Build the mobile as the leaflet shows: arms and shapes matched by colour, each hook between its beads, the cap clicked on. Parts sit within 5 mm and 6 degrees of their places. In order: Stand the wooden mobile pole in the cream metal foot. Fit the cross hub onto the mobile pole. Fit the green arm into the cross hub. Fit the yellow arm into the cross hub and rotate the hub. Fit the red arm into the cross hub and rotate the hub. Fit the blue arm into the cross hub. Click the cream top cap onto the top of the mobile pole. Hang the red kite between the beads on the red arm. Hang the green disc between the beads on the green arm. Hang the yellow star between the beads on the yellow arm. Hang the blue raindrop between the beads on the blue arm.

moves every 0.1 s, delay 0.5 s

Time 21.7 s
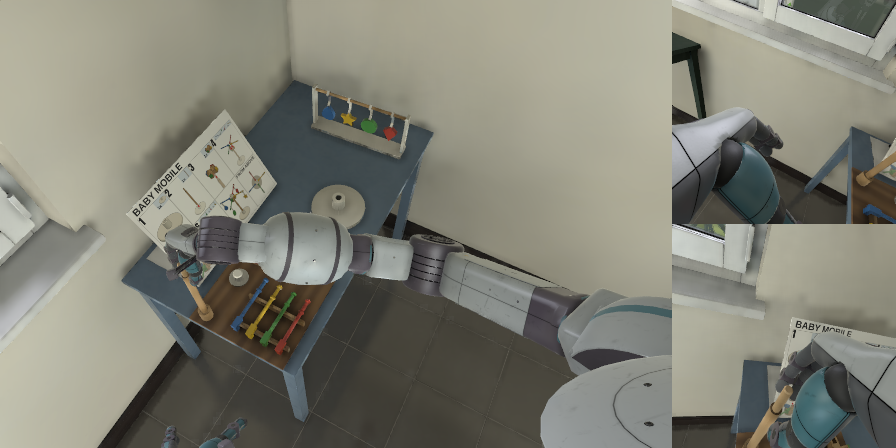C557 R415754377484598487438500579040t521527653i534588655m509588655e553731370 L436762294505572569597481513119t521514652i530370654m506370654e510762164

hold
Rt501503500i500497500m500498500
Rt501506500i500494500m500494500
hold
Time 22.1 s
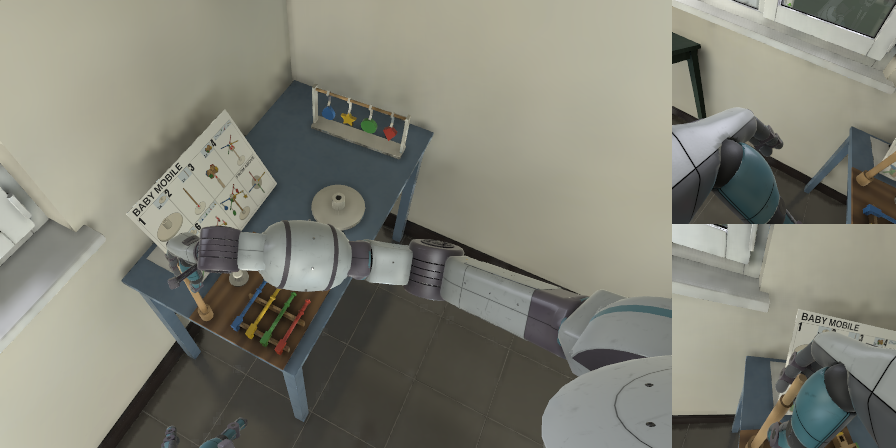C557 R414758377484598488438500579040t521527653i534588655m509588655e553731370 L436762294505572569597481513119t521514652i530370654m506370654e510762164

Rt500505500i500494500m500494500
Rt500505500i500494500m500494500
Ri500494500m500494500
Rt500505500i500494500m500494500
Rt500505500i500494500m500494500
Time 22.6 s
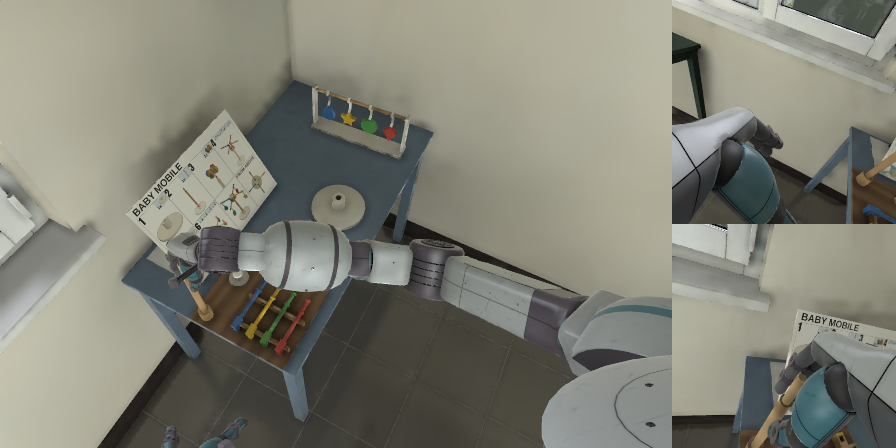C557 R414758377484598488438500579031t522532653i534583655m509584655e553731370 L436762294505572569597481513119t521514652i530370654m506370654e510762164

Rt499505500i500494500m500494500
Rt499505500i500494500m500494500
Rt500500499i500499500m500494500
Rm500494499
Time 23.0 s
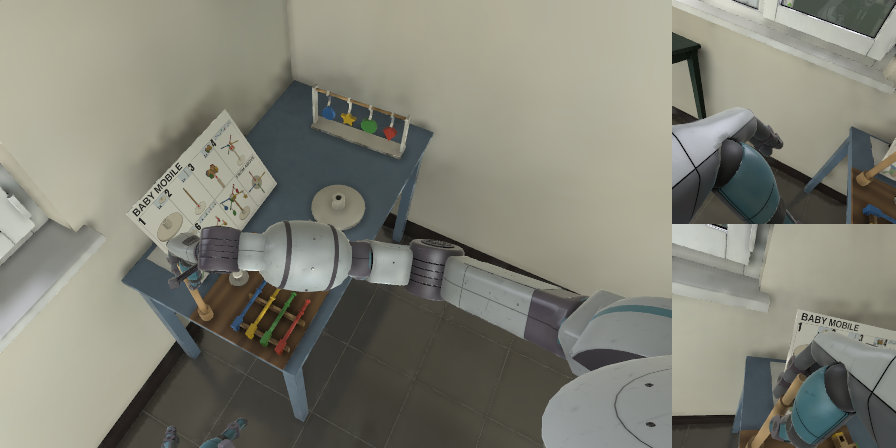C557 R414758377484598488438500579019t522537653i534576655m509577655e553731370 L436762294505572569597481513119t521514652i530370654m506370654e510762164

Rt501509498i499494498m500497498
Rt501517496i498491497m500497497
Rt501517496i498491497
Ri498490497m499496498
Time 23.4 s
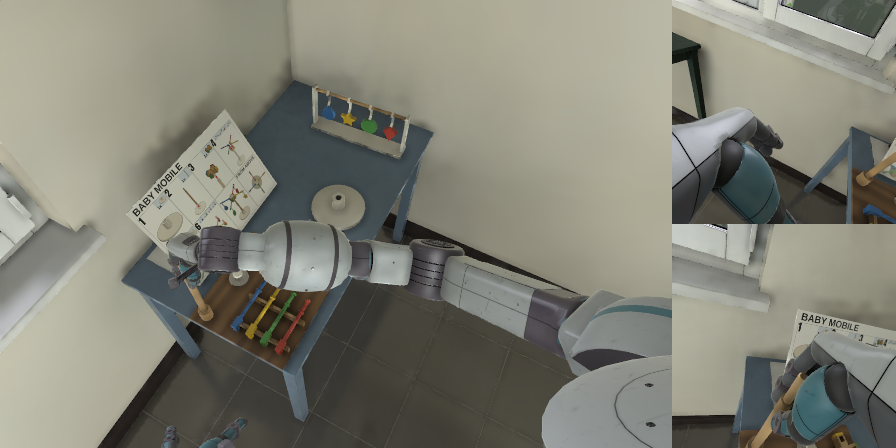C557 R414758377484598488438500579010t521540654i534571656m509570655e553731370 L436762294505572569597481513119t521514652i530370654m506370654e510762164

Rt502513496
R500500500499500500500
Rt503514496m500495498
hold
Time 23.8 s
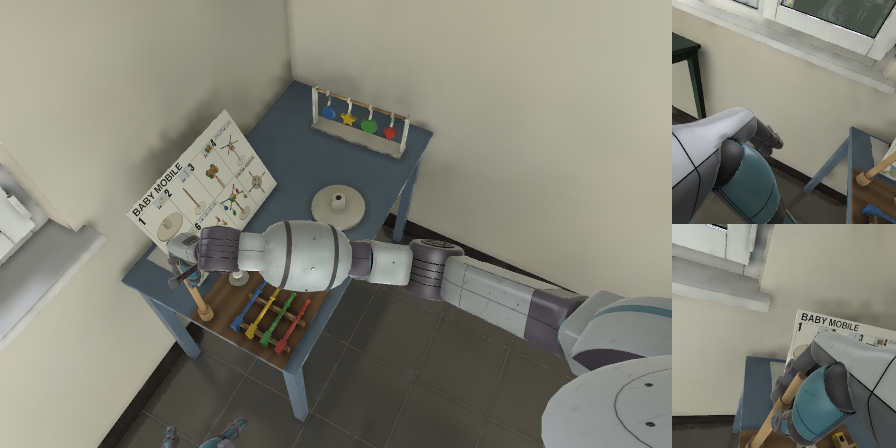C557 R414758377484598488438500579007t521542653i534571655m509569654e553731370 L436762294505572569597481513119t521514652i530370654m506370654e510762164

R500498500t503515496i498489496
R499486500
R499471500i497489496
R500460500t503516495
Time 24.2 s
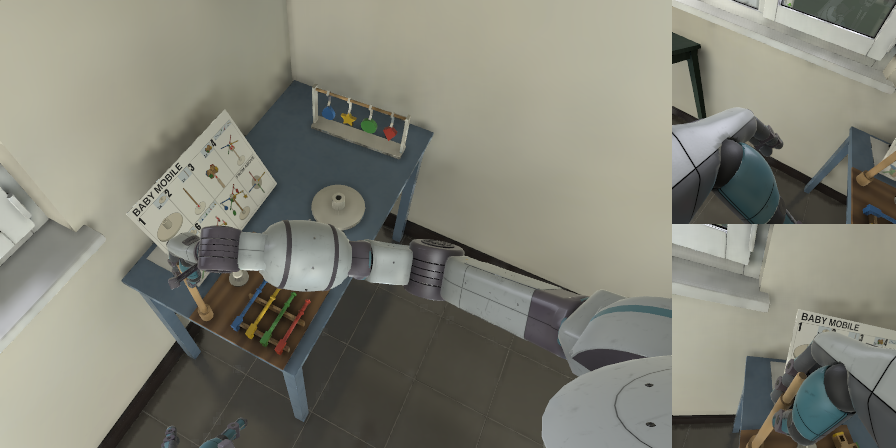C557 R414758377484598487438500579007t521543653i534571656m509568654e553731370 L436762294505572569597481513119t521514652i530370654m506370654e510762164

R503458503e494483511
R515464515500503500500t503517494i497488495m499494497
R528474529500506500500t503518494i497487495
R536487537500508499500t503518494
R538494539500509499500i497486495e529500518
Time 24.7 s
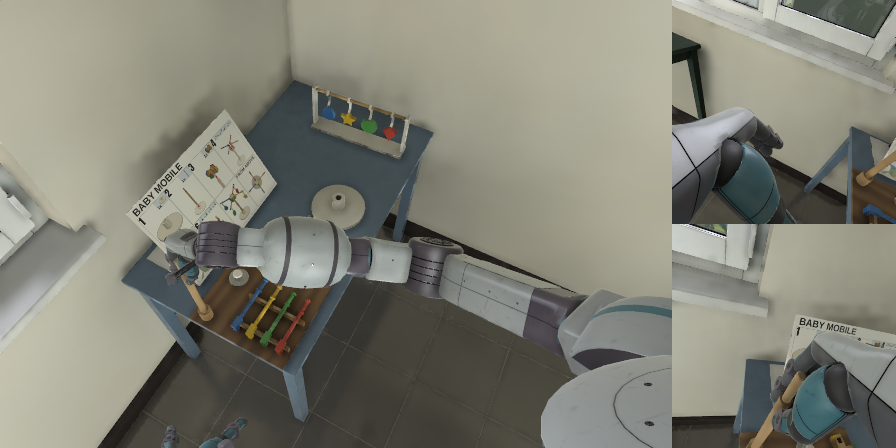C557 R414750377483598487438500579006t521543653i535571656m509568654e552728371 L436762294505572569597481513119t521514652i530370654m506370654e510762164

R538498540500509500500e531501517
R538500540500509500500e531502515
R538501539499510499500e530502513
R539501539500510499500e530501512
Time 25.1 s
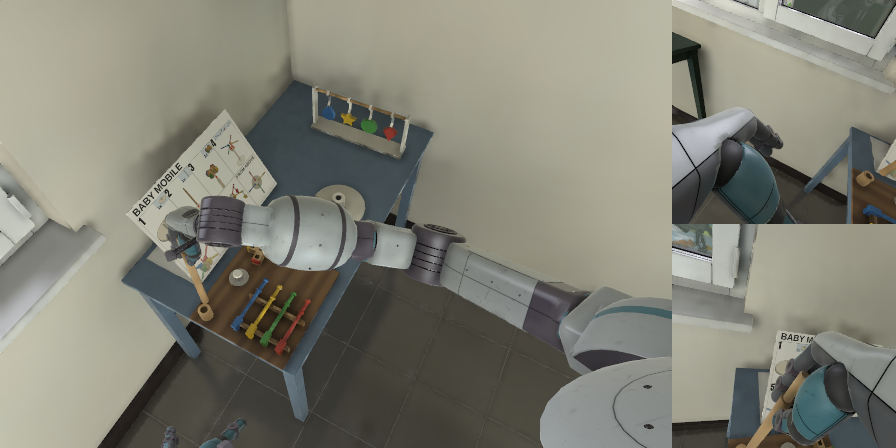C557 R422737385482598488443500582005t520544653i534572655m508566653e557725378 L436762294505572569597480513119t521514652i530370654m506370654e510762164

R539501539500510499500i497485495m500497499e530501512
R539503539500510499500e529501511
R538502539500511500500e528500509
R538500539500511500500e527498509
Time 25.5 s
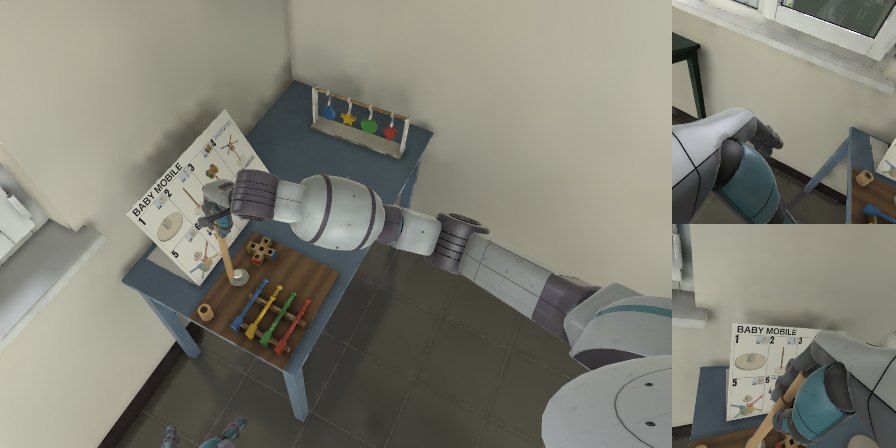C557 R438736402481598491455500589005t520544653i535572655m508566653e571726384 L436762294505572569597480513119t521514652i530370654m506370654e510762164

R538502539500511499500e527497508
R538504539500510499500e526498507
R538500540501510500500e526496507
R539503539500510499500e526497506
